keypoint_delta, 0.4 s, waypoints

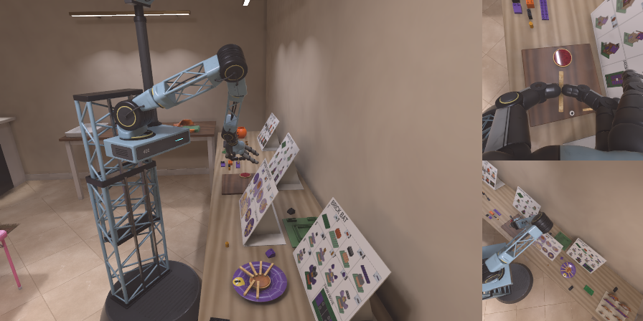R -24 604 1675, 17 80 57, 98 -10 -16, 0, tips 0 -15 157, 30 111 167, 0 8 160, -30 111 168. Base. Camera 792, -1 34 94, 100 2 0

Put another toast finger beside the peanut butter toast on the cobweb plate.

R515416437498503498506500498t500502499i500499501m500497498r500504497 B500500500
